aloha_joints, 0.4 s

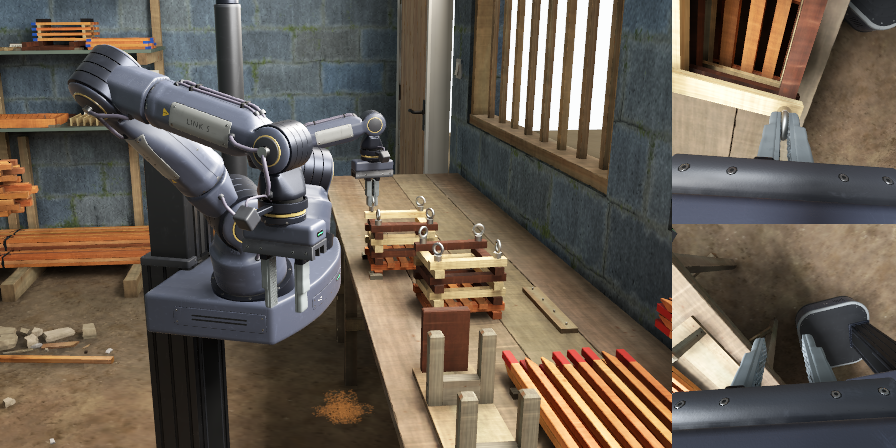R joints -42 -28 -65 113 -45 76 87, 239 -466 283, 0 0 -100, -99 16 0, 38. L joints 129 75 115 104 -88 102 -83, 136 590 174, 0 0 -100, -87 -50 0, 6. Torso joints 568. Base. Camera 569 -1402 670, -25 93 -27, 97 26 -1
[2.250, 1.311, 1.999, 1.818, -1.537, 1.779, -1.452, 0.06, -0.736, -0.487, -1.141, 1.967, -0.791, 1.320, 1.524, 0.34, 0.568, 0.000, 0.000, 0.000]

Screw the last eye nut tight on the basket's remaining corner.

[2.250, 1.312, 1.998, 1.818, -1.538, 1.778, -1.453, 0.30, -0.736, -0.487, -1.141, 1.967, -0.791, 1.320, 1.525, 0.34, 0.568, 0.000, 0.000, 0.000]
